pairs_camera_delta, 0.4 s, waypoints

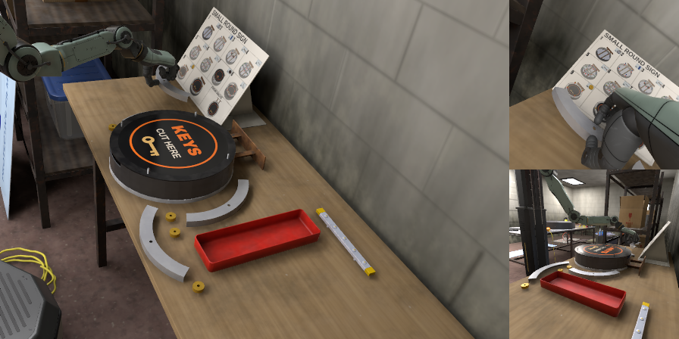R -318 -304 1770, 4 71 70, 85 -39 35, 15, tips 23 32 129, 23 78 131, 8 54 75, -14 51 67. Base. Camera 908, 16 -79 -59

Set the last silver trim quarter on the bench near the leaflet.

position x=-7 y=+34 z=+27 rotation rx=+0.7 ry=-0.1 rz=-0.5 grip=-15 thumb thumb_x=+1 thumb_y=+11 thumb_z=-5 index index_x=+2 index_y=-12 index_z=-5 middle middle_x=+0 middle_y=-1 middle_z=+1 ring ring_x=+0 ring_y=+0 ring_z=+0 | base forward=+0 left=+0 turn_left=+0.0
